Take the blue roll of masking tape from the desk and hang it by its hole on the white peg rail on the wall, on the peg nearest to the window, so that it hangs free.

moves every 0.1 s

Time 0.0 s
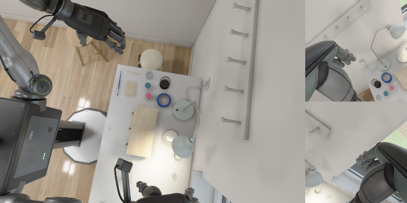C580 R512629212500600500599500483114t518487647i525624648m505625649r485625645l467623622e437640190 L458653326500600500401500517114t518513647i525376648m505376649r485375645l467377622e356618366

R497500498 L498499499
hold
L498501500
R498499499 L499504502500499501500
L500507505
L501511508501499502500
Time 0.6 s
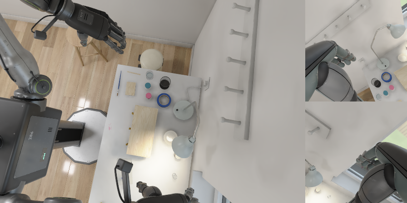C580 R512629212500600500599500483114t518487647i525624648m505625649r485625645l467623622e437639190 L458654327499600500401500516114t518513647i525376648m505376649r485375645l467377622e357619367

L501515511501498503500
L502519513501497504500
L503522514501497504500
L504526516502497504500
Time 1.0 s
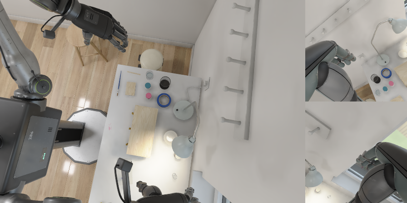C580 R512629212500600500599500483114t518487647i525624648m505625649r485625645l467623622e437639191 L459660331495600500401495514114t518513647i525376648m505376649r485375645l467377622e361623372

L505529518502497504500
L505532519502496504500
L506534520502496504500
L507537520503496504500
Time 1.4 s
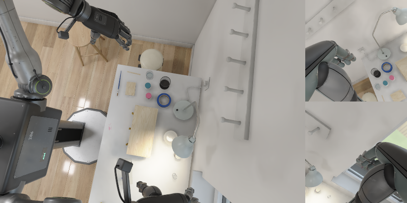C580 R512629212500600500599500483114t518487647i525624648m505625649r485625645l467623622e437639190 L462670338491600501401490509114t518513647i525376648m505376649r485375645l467377622e367631381

L508539519503495504500
L508541518503495503500
L509542516503495503500
R497500498 L510542516503495502500
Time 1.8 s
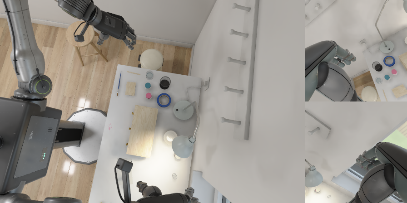C580 R512629212500600500599500483114t518487647i525624648m505625649r485625645l467623622e437639190 L465684344486599503401486504114t518513647i525376648m505376649r485375645l467377622e375642390

L510542515503494501500
L510542512503494500500
L511542510503494499500
L511541508502494499500e524541515
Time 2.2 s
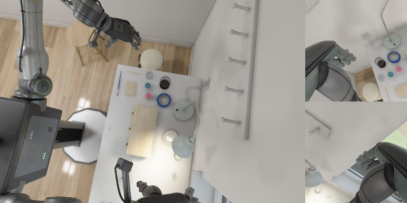C580 R512629213500600500599500483114t518487647i525624648m505625649r485625645l467623622e437640190 L469699349485599505401485496114t518513647i525376648m505376649r485375645l467377622e384656397

L510540506502494498500e525546515
L510538504501494497500e526548514
L510536502501494496500
L510534500500494496500
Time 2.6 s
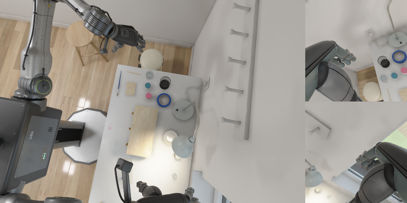C580 R512629212500600500599500483114t518487647i525624648m505625649r485625645l467623622e437640190 L474712351487599505401487489114t518513647i525376648m505375649r485375645l467377622e391670402

L509531498500494495500
L509528497500494495500
L509525496500494495500
L508523495499495495500
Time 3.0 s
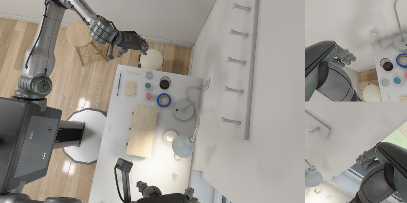C580 R512629212500600500599500483114t518487647i525624648m505625649r485625645l467623622e437640190 L478722350492600504402493482114t518513647i525376648m505375649r485375645l467377622e397684404

L507520494499495496500
L506517494499496496500
L505514494498496496500
L504512495498496496500
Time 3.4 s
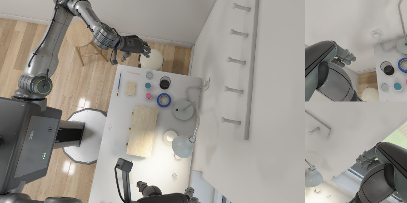C580 R512629212500600500599500483114t518487647i525624648m505625649r485625645l467623622e437640190 L481729348496600502403497477114t518513647i525376648m505375649r485375645l467377622e402695404

L502509496499497497500
L501507496499498498500
L500504497500499498500
L500502497
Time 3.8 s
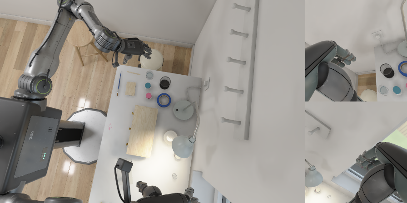C580 R512629212500600500599500483114t518487647i525624648m505625649r485625645l467623622e437640190 L483732347499600500403499474114t518513647i525376648m505375649r485375645l467377622e404700404

hold
hold
hold
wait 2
L497498500
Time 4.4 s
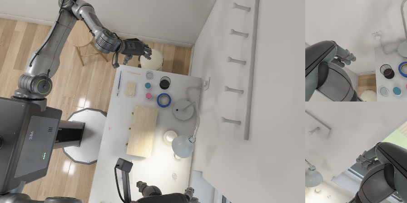C580 R512629212500600500599500483114t518487647i525624648m505625649r485625645l467623622e437640190 L483732347500600500403500474114t518513647i525376648m505375649r485375645l467377622e404701404

L496497499
hold
hold
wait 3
Lt500505498i500493497m500497498r500499500
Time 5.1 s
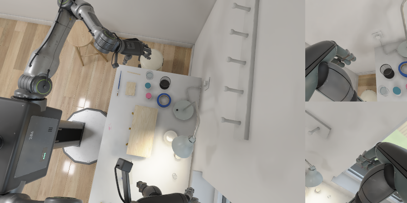C580 R512629212500600500599500483114t518487647i525624648m505625649r485625645l467623622e437640190 L483732347500600500403500474114t518513647i525376648m505375649r485375645l467377622e404700404

Lt497515493i500483491m500489494r500493496l500497498
Lt501523486i500477485m500483489r500488492l500492495
Lt501522484i500475479m500476482r500479485l498482486
Lt504515487m500484487r500480484l497480482
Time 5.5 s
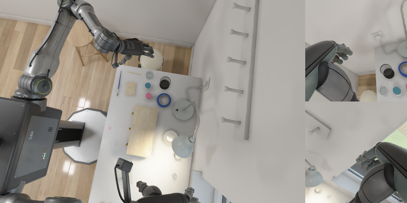C580 R512629212500600500599500483114t518487647i525624648m505625649r485625645l467623622e437640190 L483732347500600500403500474114t518536634i525354635m505357637r485361636l466368616e404700404

Lt500508492m500492492r500488489l497482482
Lt497503496m500495495r500493493
Lt498501497r500495496
L499500499t500498501i500503503m500502503r500502502l502504505
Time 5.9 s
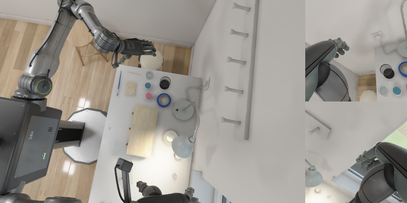C580 R512629212500600500599500483114t518487647i525624648m505625649r485625645l467623622e437640190 L483732347500600500403500474114t517543626i525346625m505346627r485346623l464352600e404700404

L502506496500499500500t501494505i500506506m500508508r500507507l503509510
L507514492t501492509i500509509m500511510r500510509l502510511
L513524487t500489509i500510509m500511509r500511509l501509509
L518532484t500489508i500511508m500511508r500511508l500505505
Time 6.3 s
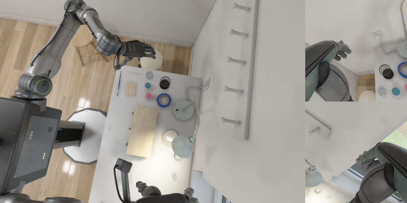C580 R512629212500600500599500483114t518487647i525624648m505625649r485625645l467623622e437640190 L485736345500600500404500473114t518534634i525355635m505357638r485357633l466363612e410711402

L521538481500500500500t500490506i500511508m500511507r500511508l500505504
L523541478i500506504m500506504r500504503l500504503
L524544476t500496502i500505503m500504502r500504503
L526548475t500498501i500504502m500502501
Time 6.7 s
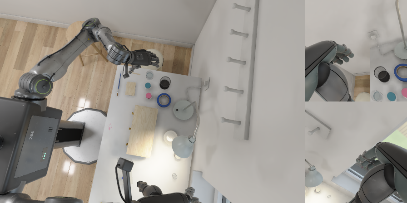C580 R512629212500600500599500483114t518487647i525624648m505625649r485625645l467623622e437640190 L493749339500600499404500473114t518523641i525365642m505367644r485366639l466369617e421738390

L528551474t500497502i500502501m500500501
L529554473t500496501i500506503m500503501
L531555472t500504497i500500501m500501500
L531556471t500499500i500499499
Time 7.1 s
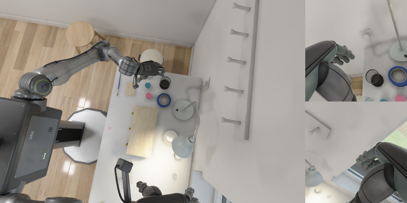C580 R512629212500600500599500483114t518487647i525624648m505625649r485625645l467623622e437640190 L503767330499600499404499473114t518521642i525370645m505370645r485368641l466370617e427763370

L531556471t500485505i500504501m500503501
L531556471t500470507i500513503m500508501
L531557472t501459505i500520505m500512502
L530558474t500511497i500493498m500496499
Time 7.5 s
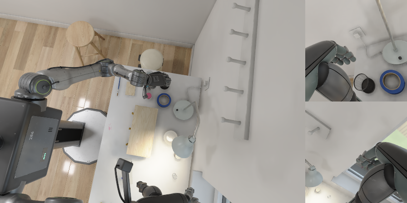C580 R512629212500600500599500483114t518487647i525624648m505625649r485625645l467623622e437640190 L514786321499600499404499473095t518492648i525382648m505377646r485368641l466370617e428780350

L528560476t500527495i500486497m500491499
L525562478
L521564482i500497499
L516567485t500503499
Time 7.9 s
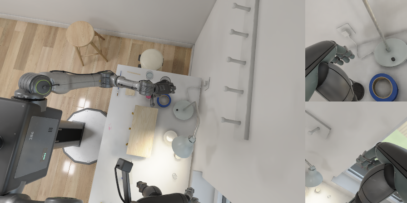C580 R512629212500600500599500483114t518487647i525624648m505625649r485625645l467623622e437640190 L524806313499600500404499473114t518519643i525368645m505369645r485368641l466370617e426789334

L511567490
L507564493
L503557497
L500549499
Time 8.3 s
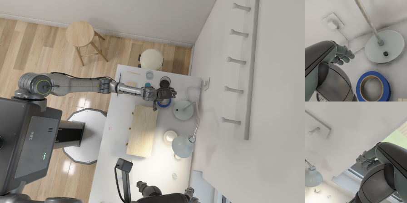C580 R512629212500600500599500483114t518487647i525624648m505625649r485625645l467623622e437640191 L527828310499600500404499473114t518520643i525369644m505369645r485368641l466370617e421794326

L499539501
L499528501
L499518501
L499509500
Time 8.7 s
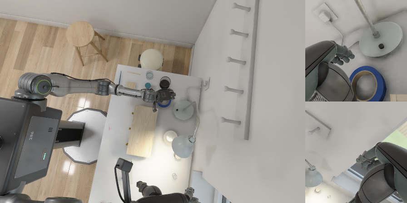C580 R512629212500600500599500483114t518487647i525624648m505625649r485625645l467623622e437640191 L527839310499600500404499473114t518520643i525369644m505369645r485368641l466370617e419796324

L499503500
hold
hold
hold
hold
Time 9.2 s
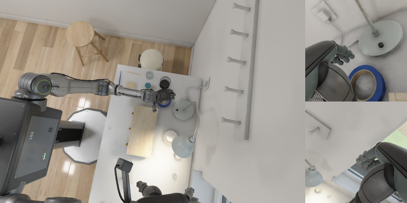C580 R512629212500600500599500483114t518487647i525624648m505625649r485625645l467623622e437640191 L527840310500600500404500473114t518520643i525369644m505369645r485368641l466370617e418797324

hold
L500498500
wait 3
L500504499i500501500l500501501
L500509499t500499501i500502501m500501501r500501501
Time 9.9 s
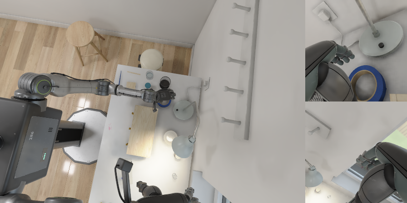C580 R512629212500600500599500483114t518487647i525624648m505625649r485625645l467623622e437640191 L528841311500600500404500473114t518520643i525369644m505369645r485368641l466370618e418796324

L501516499t500496501i500503501m500502500l500502501
L501519499t500499501i500500501m500502501r500502501l500502501
L501521499t500497501i500501500
L500519499t500489503i500505502m500503501
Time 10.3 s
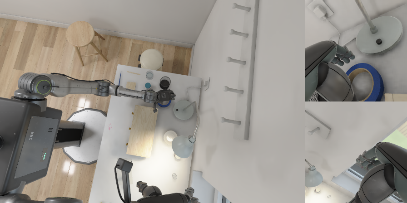C580 R512629212500600500599500483114t518487647i525624648m505625649r485625645l467623622e437640191 L528847310500600500404500473114t518518644i525370646m505370646r485370642l466372619e418797323

L500515499t500501500i500501500m500500501
L500510499t500504499m500499500
L499505499
Li500499500
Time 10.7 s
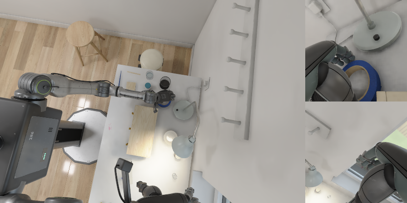C580 R512629212500600500599500483114t518487647i525624648m505625649r485625645l467623622e437640191 L529852310500600500404500473114t518517644i525372646m505370647r485370642l466372619e418797322

L499499499
L499499499t500498501m500502501r500502501l500502501
Lt500495502i500504502m500506502r500505503l500505503
Lt500492503i500507503m500509502r500508502l500507504
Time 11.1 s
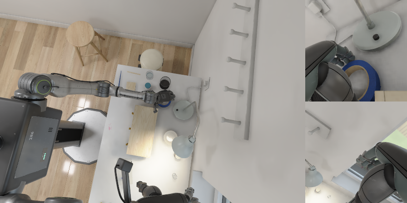C580 R512629212500600500599500483114t518487647i525624648m505625649r485625645l467623622e437640191 L529852310500600500404500473114t518516645i525372646m505373648r485372643l466375620e418797321

Lt500490503i500510503m500510501r500510501l501507505
Lt500492502i500510502m500510501r500511500l501506504
Lt500494501m500506501r500506500
Lt500508498i500505500m500501500r500505500l500504502
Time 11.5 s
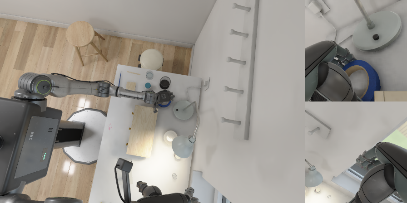C580 R512629212500600500599500483114t518487647i525624648m505625649r485625645l467623622e437640191 L529852310500600500404500473106t518507648i525384650m505383649r485385644l467383625e418797321

Li500504500r500503500
Li500503500l500502501
Lt500477504i500506501m500504500
Lt501458503i500515501m500509500
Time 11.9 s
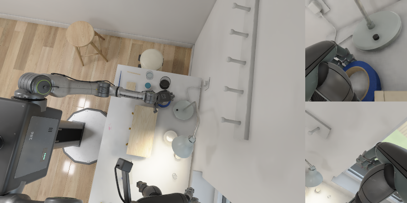C580 R512629212500600500599500483114t518487647i525624648m505625649r485625645l467623622e437640191 L529852310500600500404500473105t518509648i525388650m505384649r485387644l467386627e418797321

Lt502447499i500522501m500513500r500502500l500501501
Lt501454498i499526501m500516500r500508501
Lt501455498i499527501
Lt500456498
Lm501517500
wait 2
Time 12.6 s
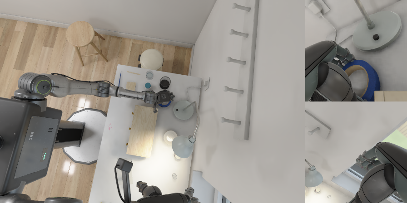C580 R512629212500600500599500483114t518487647i525624648m505625649r485625645l467623622e437640191 L529852310500600500404500473100t519502649i525387649m504383649r485387645l467388627e418797321

L499492500
L499484500
L499472500
L499462499t499456498i499528501
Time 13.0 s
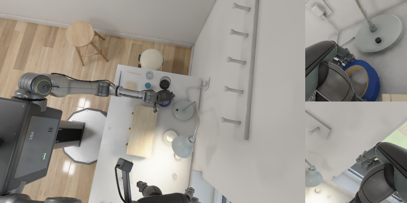C580 R512629212500600500599500483114t518487647i525624648m505625649r485625645l467623622e437640191 L529847310500600500404500473100t519502649i525387650m504383649r485387645l467388627e418797322

L499451498
L500442498
L500434496
L500430494500500499500
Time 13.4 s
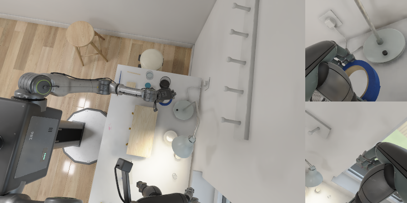C580 R512629212500600500599500483114t518487647i525624648m505625649r485625645l467623622e437640190 L529828310501600500404501473100t519503649i525387650m504383649r485387645l467388627e421795325

L500427489499501496500
L499427487499501491500t498456498i499527500r501508500
L499428483498501486500
L498429479497500482500
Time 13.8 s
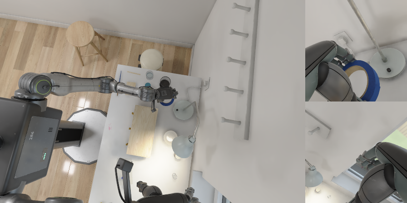C580 R512629212500600500599500483114t518487647i525624648m505625649r485625645l467623622e437640190 L529805306512599498404511473100t517504648i525388650m504384649r485388645l467388627e425792327

L498431476496500479500
L499432473496500478500
L499434472497501478500
L500433472497501478500
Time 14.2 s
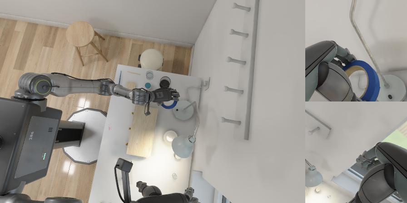C580 R512629212500600500599500483114t518487647i525624648m505625649r485625645l467623622e437639190 L531782297536593495410534473100t517504648i525388650m504384649r485388645l467388627e425793323

L500434472497501478500
L501434472496501477500
L501435472496500477500
L502435472496500477500
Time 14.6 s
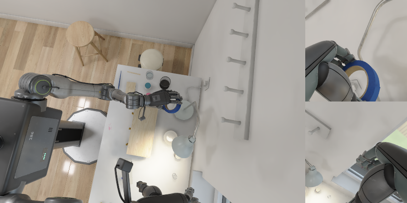C580 R512629212500600500599500483114t518487647i525624648m505625649r485625645l467623622e437639191 L532760288559580491421555471100t517504648i525388650m504384649r485388645l467388627e426793316

L503435473496500478500
L504435473497501478500
L505435473497501479500
L506436473497501481500
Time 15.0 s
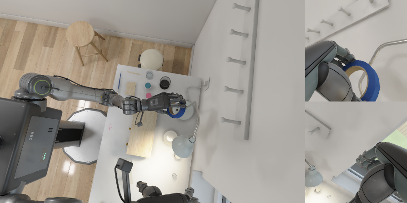C580 R512629212500600500599500483114t518487647i525624648m505625649r485625645l467623622e437639191 L535738279576563488436571470100t517504648i525388650m504384649r485388645l467388627e430791306

L507435473497500482500
L507435473497500482500
L508435474497500482500
L508435474497500482500
